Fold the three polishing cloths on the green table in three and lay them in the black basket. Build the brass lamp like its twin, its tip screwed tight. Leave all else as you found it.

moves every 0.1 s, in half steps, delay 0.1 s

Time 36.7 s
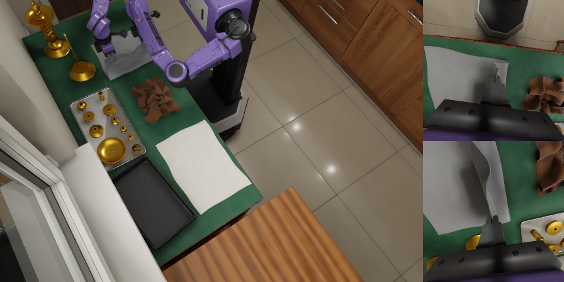C566 R408815489503600494548493412002e420730569 L444815511503600494549494413002e486775444

R530490445503500503500 L532490446504500502500
R531498444505500504500 L534498443506500502500
R532504442507500505500 L534506441506500502500
R529508449 L529508447e551518457
R517508470498500499500 L517508470499500497500
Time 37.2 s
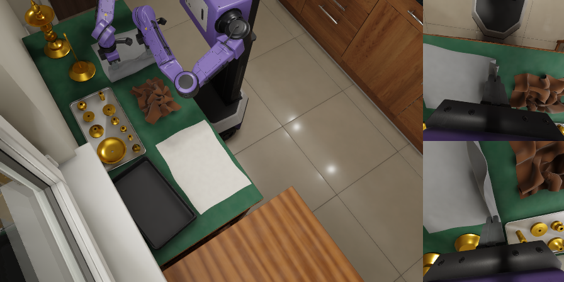C566 R414813477501600498548497412002e425731557 L451813499500600498549498413002e496775432

R502506496491500496500 L502506496492500494500
R485504529482500490500 L484504526482500490500
R475506548479500489500e461498579 L473504547477500488500
R468506558476500485500 L468506558475500487500e422440571
R469508556476500485500 L469508556475500487500e427440579
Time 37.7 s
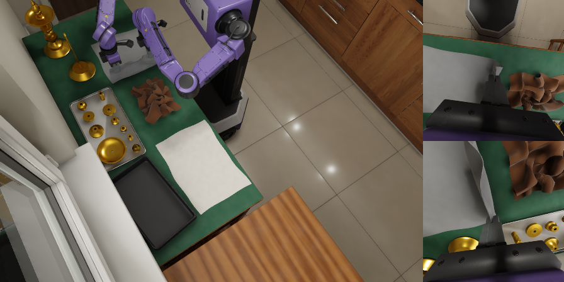C566 R414814476505599491548490413002e423733560 L451814499505599491548489413002e493772434

R472512551474500484500 L472512549475500487500e435448585
R477520544474500484500 L475518544474500484500e443466591
R478526541471500485500 L476524540474500484500e454484591
R479530539472500484500 L479530539473500486500
R480534537471500485500 L482536538473500486500
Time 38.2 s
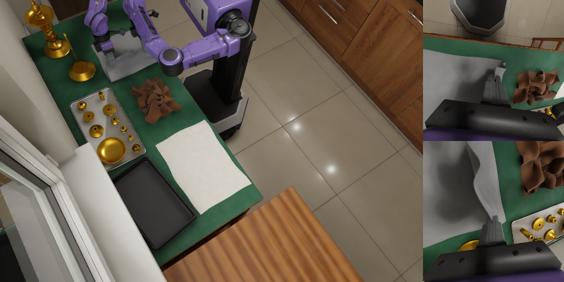C566 R408817487515595472545468417002e416738581 L445817509516594471546467418002e478762453

R480538535474500484500 L482538536473500486500
R481540533475500487500 L481540533475500487500
R482540531477500488500 L483538530479500489500
R487534525481500489500 L485534524482500490500e498524575
R490526518486500492500 L490524518487500494500e500526555
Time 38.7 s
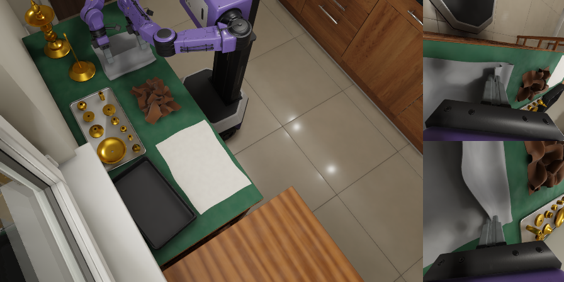C566 R404826495525585454541447425002e413749596 L441826517526584453541446426002e473762475

L496514509
R499506502
hold
hold
hold
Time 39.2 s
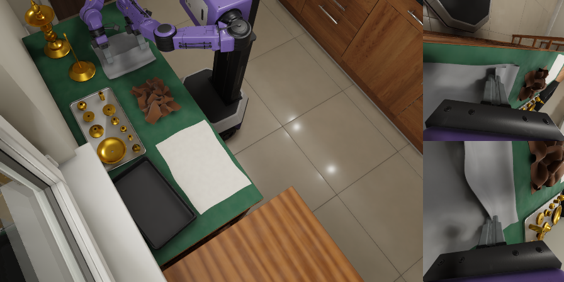C566 R403829497528581449539441429002e413754599 L439829519528581448540441430002e473765482

R499498502503500503514 L499498502504502500514
R498496506507500505522 L498498506510502502522
R497496507512498507500 L497498507515502506500e498498480
R496498509516498509504 L495500511518500510503e501498472
R493500510519498511500 L493502512519500511500
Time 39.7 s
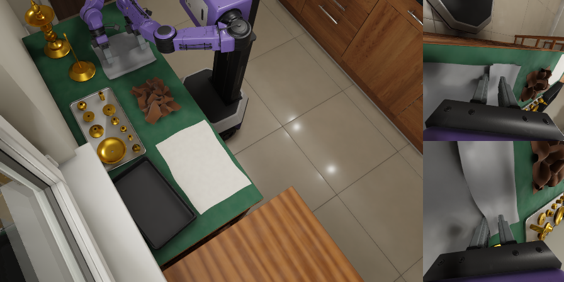C566 R402829498526583451540445427024e413752599 L439829520527584452540445427024e473766480

R492502514521500511503 L492502514519500511504
R492502514521500511500 L492502514519500511500
R492502514521500511500 L492500514521500511500
R491500516519500511500 L491500516521500511500
R491500516519500511500 L491500516521500511500e508526471
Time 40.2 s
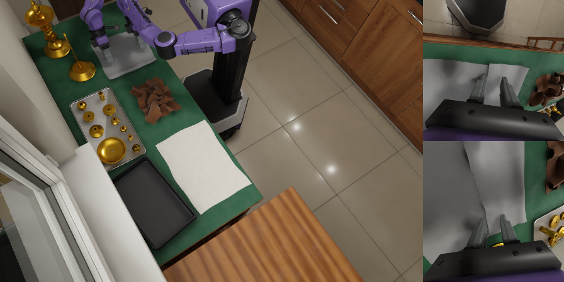C566 R401829501520591465545460420031e413746594 L437829523520592465544460420031e474767474

R490500518521500511500 L490500518519500511500e510530476
R490500518521500511500 L492500518519500511500
R489498519521500511500 L490500518519500511500
R489498519519500511500 L490500518519500511500
R490498518516500509500 L491498516518500510500
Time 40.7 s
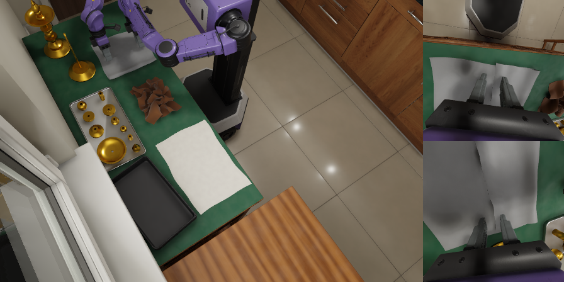C566 R399829505512597479547476415031e414741589 L435829527512597479546476415031e475773469

R493498512512500507500 L493498512512500507500
L497498507507500505500
hold
R502500501502500501500
hold
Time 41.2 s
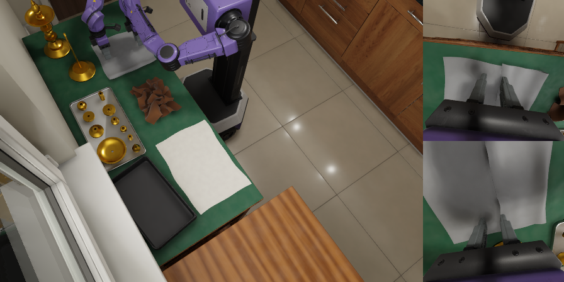C566 R397829507507599487548485414031e415738587 L434829529507599488547486413031e477775466

hold
R500500500
L500500500
R496498505 L498498506502500501500
R492494514504500502500 L493494512504500502500e500508509
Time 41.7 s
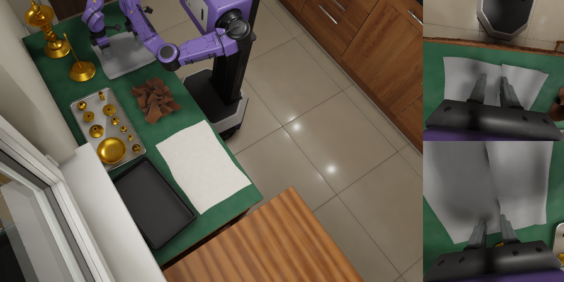C566 R397829507507599488548486414031e415738587 L434829529507599488548486413031e477775466

R484490528507500503500 L485490524507500503500
R475486542510500507500 L479486534510500507500
R468488549512502507500 L473488543512498507500
R466492553512502507500 L473492547512498507500e496508535
R467500551 L470500548e496508544
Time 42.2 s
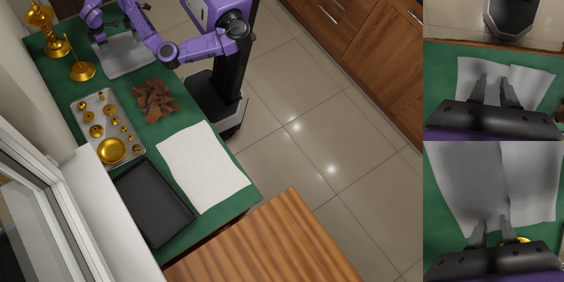C566 R393827514504600493548492413031e416736589 L431827535504600493548492413031e476776470

R470506550506500502500 L470506548e498510556
R474510545 L474510545e496498555
R480510537 L480510537e496492544
R488510523 L487510525501500503500e497492527
R493506510 Le497494512
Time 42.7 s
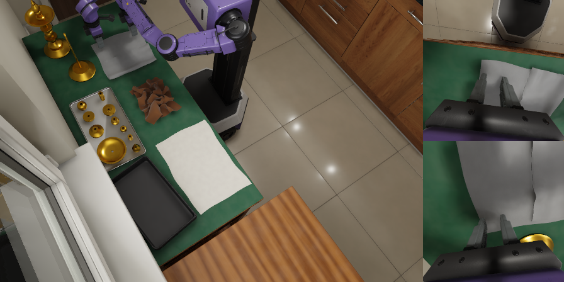C566 R387828524502600497548496412031e416735595 L425828545503600497549496413031e475777481

hold
R500500500
hold
hold
hold
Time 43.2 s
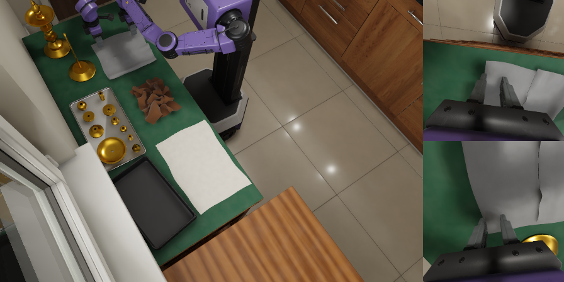C566 R386829525502600497548496412031e416736596 L424829546502600497549497413031e475776482

hold
hold
hold
hold
R499502502500500500503 L499502502
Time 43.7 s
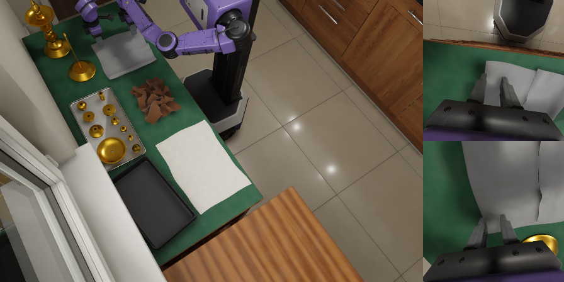C566 R386829525502600497548497412031e416736595 L424829546501600497549497413031e475776482

R498506504 L499506502e497492501
Le494480498
Le493472495
L500502500500500500503e493466495
R501506503 L501506503e496476498
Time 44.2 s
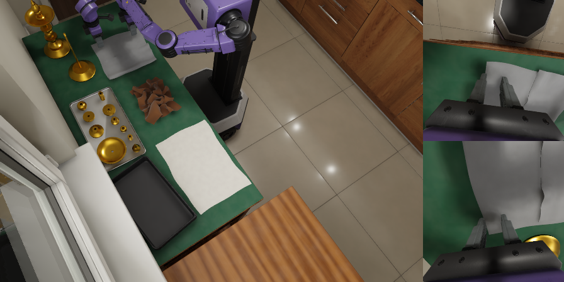C566 R386829526502600497548496412034e416736596 L424829547501600497549497413031e474773482

R500512504 L499510506502502501500e497484501
R498514506 L499512506e499494502
R498510506502498501500 L498510504
L499506502503500499500
hold
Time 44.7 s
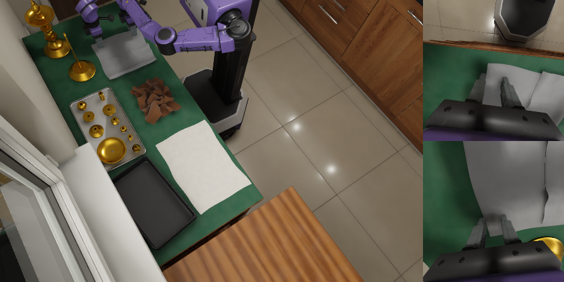C566 R386831527502600497548497412034e415737596 L423831547501600498548497412034e474770482

R500498500500500500500
hold
hold
R500502500
R500504500 L502502501
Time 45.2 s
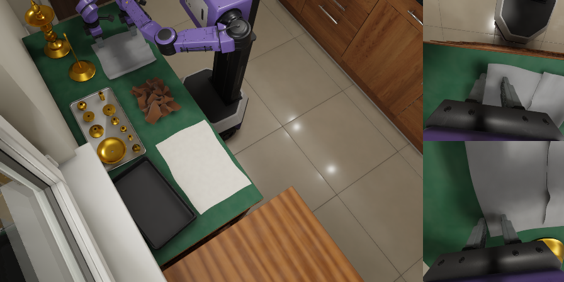C566 R385832527502600498549497413034e415737596 L423832548502600499548498412034e474770482

R500506500 L502504501
R500506500
R500506500 L500504500
R500508500 L500506500
R501508498500500500497 L501504498500500500497
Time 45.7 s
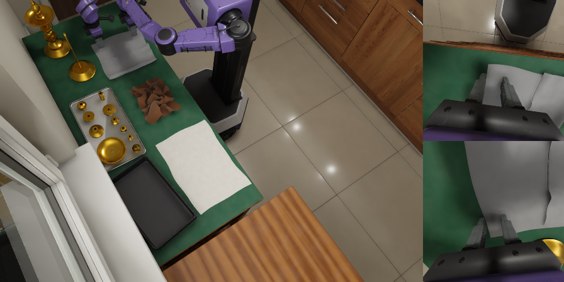C566 R386832527501600498549497413034e415737595 L424832548501600499548498412034e474770482

R502506496 L502504496
R503506493498500499494 L502504494500500500492
R504506491 L503504493
R507504490498500499495 L504504491498500499495
R507504490 L504504491
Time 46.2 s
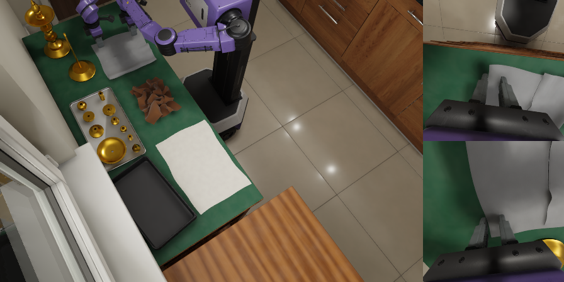C566 R386832527501600498549498413027e415737595 L424832548501600499548499412027e474770481

R506504492498500499495 L504504491499500497495
R504506491 L504504491
R504506491500500500495 L505504489498500499495
R504504491 L505504489
R505504489500500500493 L505506489500500500493
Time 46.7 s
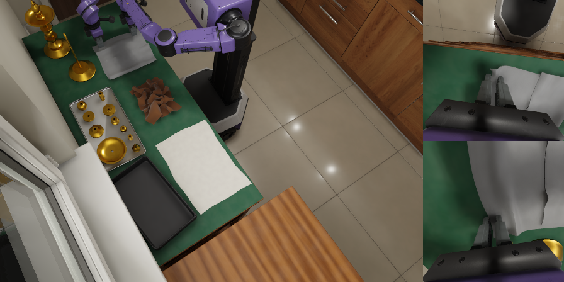C566 R386832526501600498549497413014e415737594 L424832546501600499548498412014e474770480

R507504488498500499493 L504504486501500498493
R507504488498500499495 L506504487501500498495
L505504489498500499495
R502506494 L503506493498500499495
R502506496
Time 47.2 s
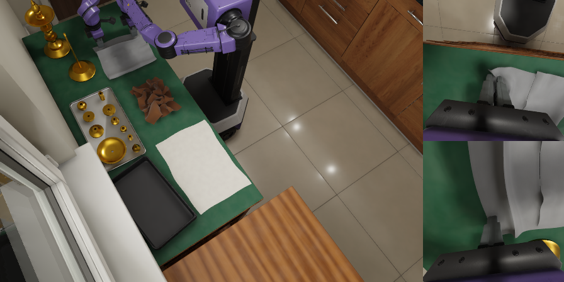C566 R387832524501600498549498413000e415737593 L425832545501600499548499412010e474770477

hold
hold
R502504496500500500510 L500504496500500500508
R501502498500500500512 L499500497500500500512
R500496500 L498496499
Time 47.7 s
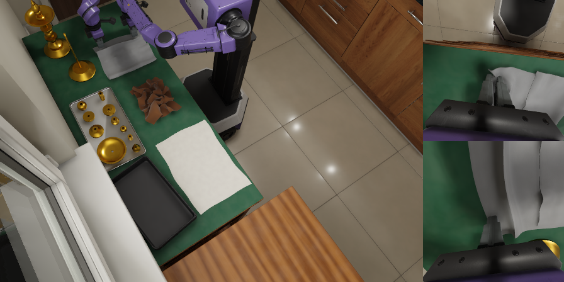C566 R387832524501600498549497413009e415737593 L425832545501600499548498412011e474770477

R499490502503502499514 L497488501500498500511
R502480496 L499478497
R505470489502500501516 L505470489500500500510
R511466474 L513468475500500500500e500486470
R518468462 L516470463e504488456
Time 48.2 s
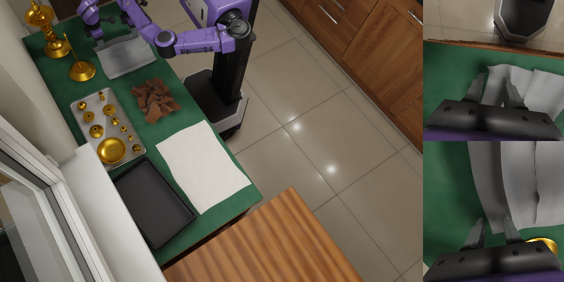C566 R388829523501600499548498412042e416736592 L425829544501600499549499413042e473768476

R526480450 L522480453e506492446
R529492443 L524492445e511496439
R531504437 L528504440e515502435
R532508435 L528510440e519506436
R529514447 L525512448e519510445
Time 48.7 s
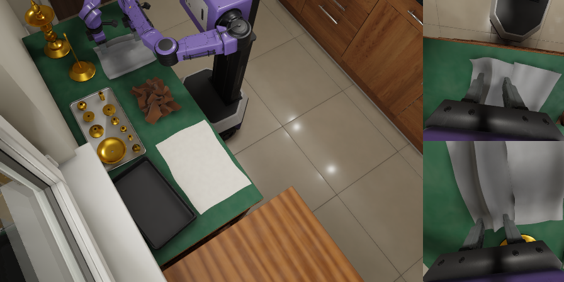C566 R393825513501600499548499412042e416734585 L430825534500600499549499413042e475766464

R523514458 L520514459e516508459
R516520472 L515520471
R511522479 L511524481
R507522488 L506522487
R503518493 L503518493
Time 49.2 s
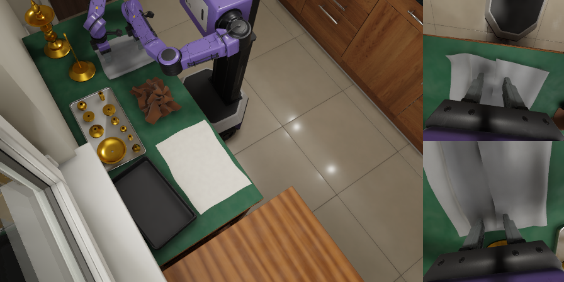C566 R397829504501600499548499413042e416737577 L434829525500600499549499413042e478768455

R501512498 L502512496
hold
hold
hold
hold
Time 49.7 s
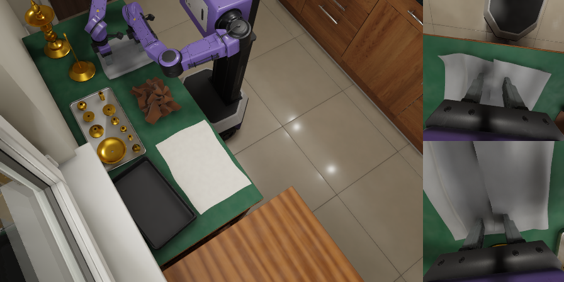C566 R398832503501600499548499413042e416738575 L434831524501600499549499413042e479769454

hold
R500504500 L500504500
R500506500 L500506500
R500510500 L500508500
R502510501 L500508500
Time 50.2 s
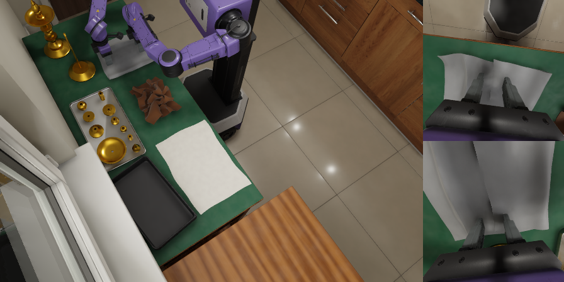C566 R398832503501600499548499413042e416738575 L434832524501600499549499413042e479769454

R502510501 L500508500
hold
hold
L500506500
hold
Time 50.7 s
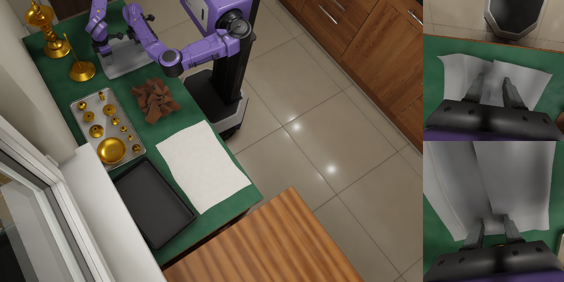C566 R398832503500600499548499413042e416739575 L434832524500600499549499413042e479769454

R500508500
hold
hold
hold
hold
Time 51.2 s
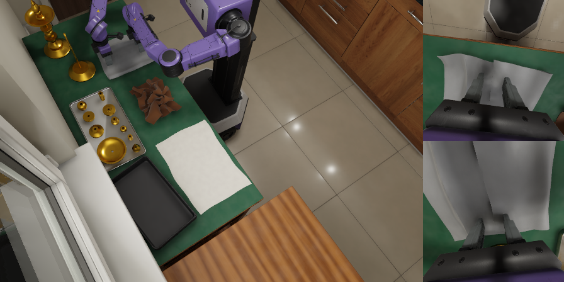C566 R398832503500600499548499413042e416739575 L434832524500600499549499413042e479769454

R502508501501500498495 L500506500500500500495
R503508499 L501506498
R503508497501500498495 L502506496500500500495
R504508495 L502506494
R505508493500500500494 L503506493501500498495
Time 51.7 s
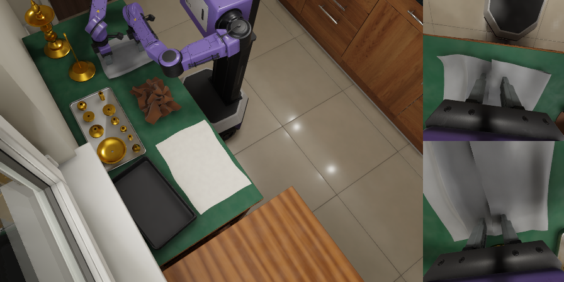C566 R398832502501600499548498412033e416739575 L435832524500600499549499413033e479769454

R505508493 L504506491
R505508493500500500495 L503506493500500500495
R506508492 L504506491500500500500
R506508492501500498494 L504508491500500500495
R507508490 L504508491
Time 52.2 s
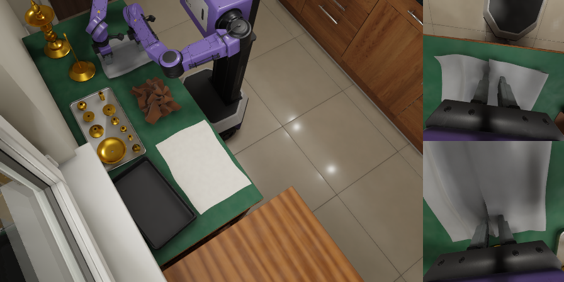C566 R398832502500600499548499412023e416739575 L435832523500600499548499413023e479769453

R506508492501500498495 L504506491500500500493
R506508492 L505508489
R504508491501500498493 L505508489500500500493
R507508488500498500494 L506506487498500499493
R506508487500498500495 L506508487
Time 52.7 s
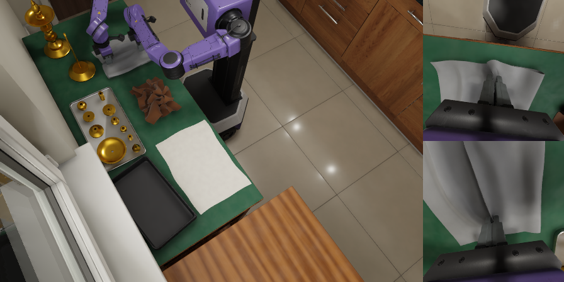C566 R399832500501600499548499412004e417739573 L436832522500600499549499413007e480769451

R506508487 L505506489499500497495
L504506491501500498500
R503508493
hold
hold
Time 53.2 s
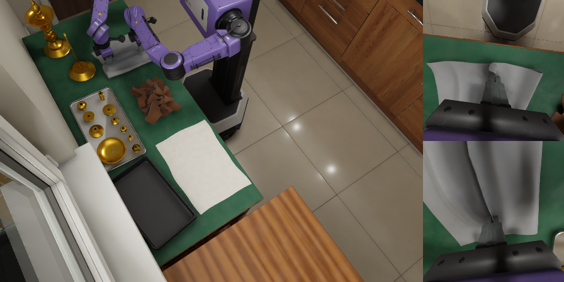C566 R400832499500600499548499412003e417739572 L437832520501600499549499413002e481768450

R502502494 L500502496
R502494494 L500494496
R502484494 L499484497
R501474498 L501474498
R501468503 L502470501
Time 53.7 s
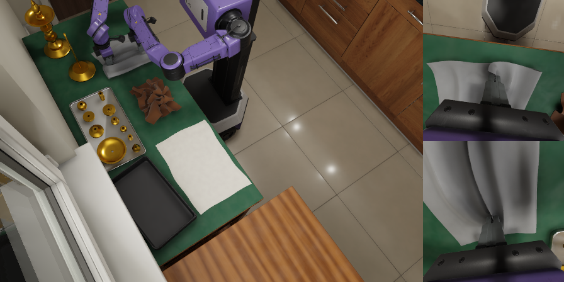C566 R400831498501600499549499413003e417738572 L437831520501600499549499413002e481767450

R501466503 L500468500499500502500e499484497
R500468500 L500470500e502490494
R500470500 L498470499
R500474500 L500476500
R502480501 L500482500
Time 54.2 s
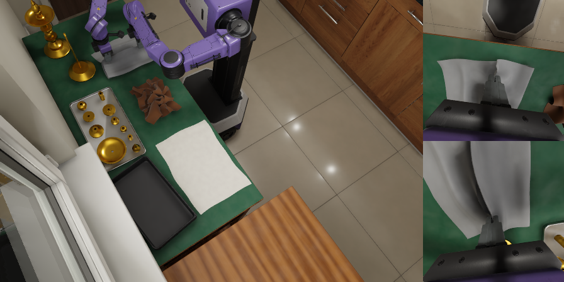C566 R400824499501600499549499413003e418735574 L437824520500600499549499413002e481764449

hold
L500494500
hold
L500500500502500501500
hold
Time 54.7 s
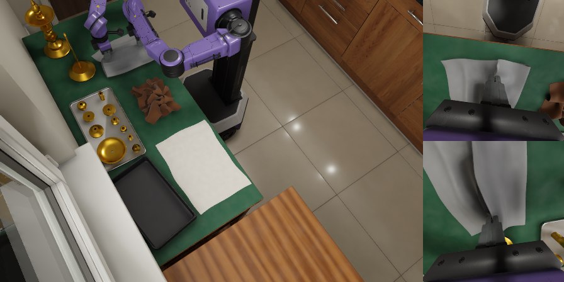C566 R401822499501600499548499413003e418733574 L437822520500600499549499413002e480762449

hold
hold
R500508500 L500510500
R499516502 L500522500
R499526502502500501500 L500536500498500499500
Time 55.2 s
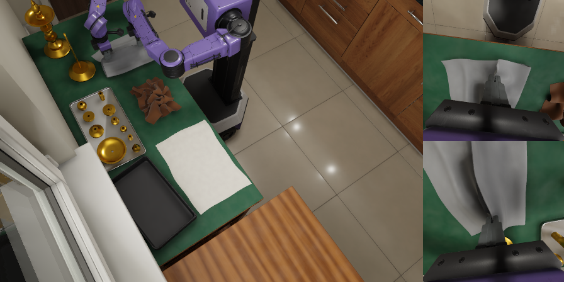C566 R401822499501600499548499413003e418733574 L437822520500600500549500413002e481762449

R499530502 L502540501498500499510e499526506
R500526500 L501534503498502499506
R500518500 L501522503500500500507
R500510500 L498512506500500500500
R499508502 L495506507500500500525
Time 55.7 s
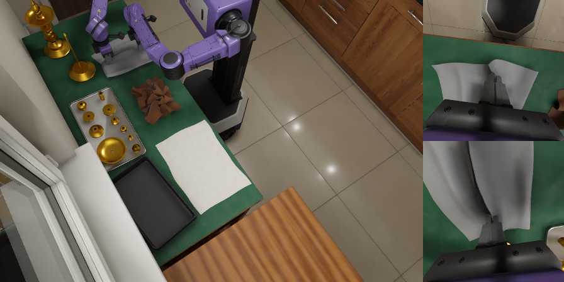C566 R400827499500600500548500413003e417736573 L437829520501600499548499412007e480767450

L494504508
R500504500 L494504508500500500511
R500502500 L496504509
L496504509500500500505
R500502500 L497504507
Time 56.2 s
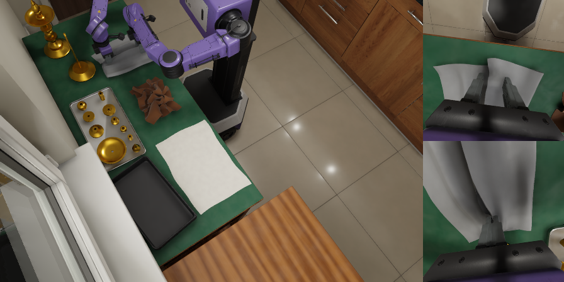C566 R400828499500600500548500413003e417737573 L436831522501600499548499412043e480767452

L498504506
hold
hold
hold
L500500500
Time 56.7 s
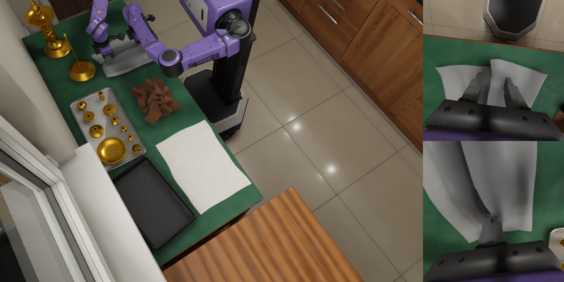C566 R400829499500600500548500413003e417737573 L435831523501600499548498412048e479767453

L500504500
L500506500
L500508500
L500508500
L500508500
